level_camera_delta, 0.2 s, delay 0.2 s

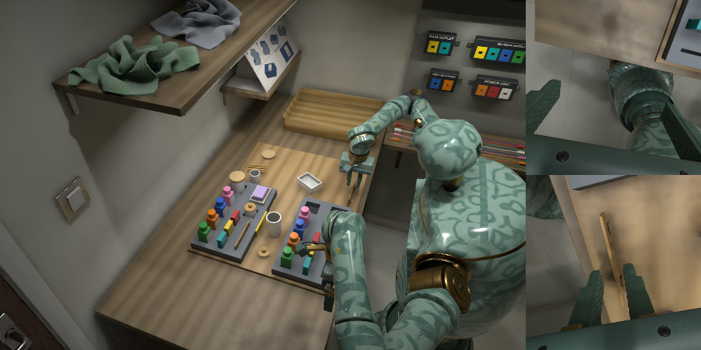R 305 976 1032, 1 100 0, -93 1 37, 23. L 149 827 513, 0 100 0, 37 0 93, 110. Base. Camera 1058, -2 67 74, 100 3 0

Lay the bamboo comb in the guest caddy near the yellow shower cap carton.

R500506501500500500500 L500500500 B500500500
